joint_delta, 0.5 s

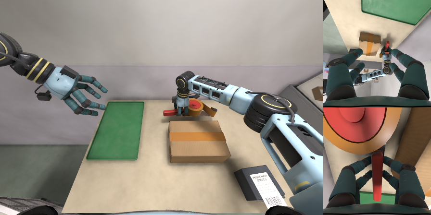R joints 77 19 -91 63 83 -80 -145, 563 -105 94, -2 1 -100, -98 -18 1, 15, tips 19 -14 131, 19 17 131, -19 16 130, -19 -15 130. L joints 72 80 -50 122 -62 81 57, 402 206 356, 12 -56 -82, 98 22 0, 61, tips 18 38 131, 19 -39 131, -19 -38 131, -19 38 131. Torso joints 764. Base. Head 0 50. Camera 132 0 640, 65 0 -76, 0 -100 0

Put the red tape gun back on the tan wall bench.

R439465487429462564480485t500526486i500459470m500460471r499541470 L499501500500501499499499t500500500i500499500m500500500r500500500 B500500500
